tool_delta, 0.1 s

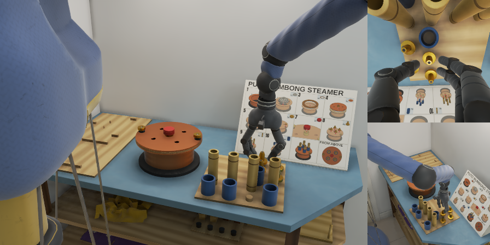R 275 609 1110, 1 100 -1, -91 1 42, 42, tips 0 -33 177, 15 32 178, -15 31 178. Base. Camera 696, 0 40 92, 100 0 0

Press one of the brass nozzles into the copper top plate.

R500499518500501500491t500505500i500495500m500495500
